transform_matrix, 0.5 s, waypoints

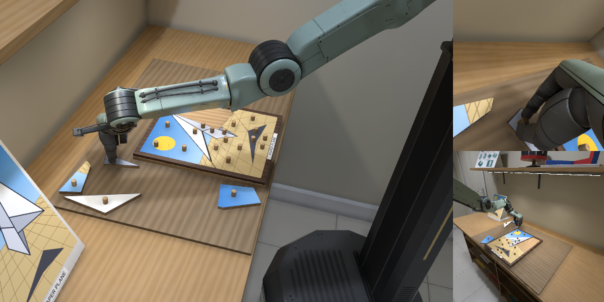R 786 3 39, 0 -1 -100, 25 -97 1, 0, tips 19 42 148, 22 70 150, 8 53 85, -13 49 76. Base. Camera 624 994 895, -11 -76 -64, -99 7 8
matrix: 0.967 0.255 0.002 0.786 0.255 -0.967 -0.005 0.003 0.001 0.006 -1.000 0.039; gripper: 0.000; thumb: 0.019 0.042 0.148; index: 0.022 0.070 0.150; middle: 0.008 0.053 0.085; ring: -0.013 0.049 0.076
base: 0.000 0.000 0.000

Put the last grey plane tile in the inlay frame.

matrix: 0.945 0.326 0.005 0.769 0.326 -0.945 -0.004 -0.006 0.003 0.005 -1.000 0.079; thumb: 0.020 0.048 0.147; index: 0.023 0.065 0.149; middle: 0.008 0.053 0.080; ring: -0.013 0.050 0.071
